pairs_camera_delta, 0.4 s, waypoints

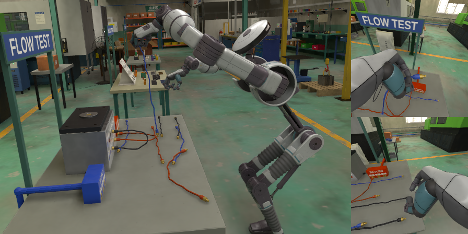R -30 -189 2322, -14 96 -26, -94 -5 33, 10, tips 24 37 133, 26 80 135, 9 54 93. L -211 -398 1884, -25 66 70, 85 -19 49, 0, tips 25 -46 134, 28 -65 136, 9 -56 79. Base. Camera 667, -5 -96 -28

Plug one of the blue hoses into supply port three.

R: position x=+0 y=+0 z=+0 rotation rx=+0.1 ry=+0.0 rz=+0.0 grip=+1 thumb thumb_x=+0 thumb_y=+0 thumb_z=-1 index index_x=+0 index_y=+0 index_z=+0 middle middle_x=+0 middle_y=+0 middle_z=+1 | L: position x=+36 y=+67 z=-137 rotation rx=-1.9 ry=-22.4 rz=-7.1 thumb thumb_x=+2 thumb_y=-16 thumb_z=-9 index index_x=+3 index_y=+16 index_z=-11 middle middle_x=+0 middle_y=+0 middle_z=+0 | base forward=+0 left=+0 turn_left=+0.0
